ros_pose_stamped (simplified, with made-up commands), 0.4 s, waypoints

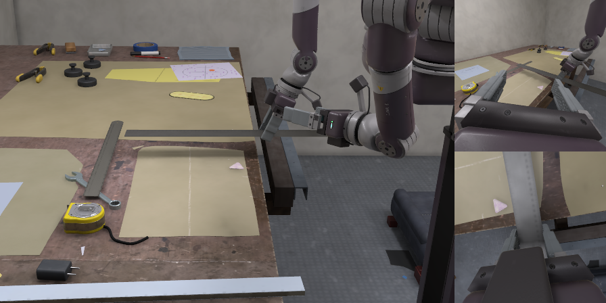R 376 -153 71, 40 0 -92, 1 -100 0, 49. L 327 173 239, 65 -75 -7, -75 -63 -21, 94. Camera 525 1355 658, -3 -92 -39, -100 2 1
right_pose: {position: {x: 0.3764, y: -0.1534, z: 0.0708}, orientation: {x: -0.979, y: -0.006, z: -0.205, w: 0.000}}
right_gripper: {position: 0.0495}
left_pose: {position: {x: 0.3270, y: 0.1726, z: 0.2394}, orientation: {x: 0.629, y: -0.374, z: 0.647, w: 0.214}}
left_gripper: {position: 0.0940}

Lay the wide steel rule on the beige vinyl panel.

right_pose: {position: {x: 0.4118, y: -0.1315, z: 0.0733}, orientation: {x: -0.947, y: -0.243, z: -0.203, w: 0.052}}
right_gripper: {position: 0.0393}
left_pose: {position: {x: 0.3270, y: 0.1727, z: 0.2393}, orientation: {x: 0.629, y: -0.375, z: 0.647, w: 0.214}}
